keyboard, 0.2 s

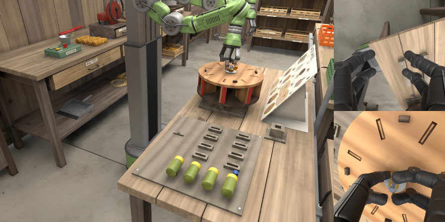R 283 417 1097, -13 96 -24, -8 23 97, 0, tips -1 -3 148, 18 11 109, -18 11 108, -18 -11 108. L 523 407 1707, -9 99 -10, 70 0 -72, 50, tips 18 33 147, 18 -33 147, -18 -33 146, -18 33 147. Base. Camera 1414, 1 52 86, 100 -1 0

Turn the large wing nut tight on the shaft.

R> d3 w20 thumb 0 -2 1
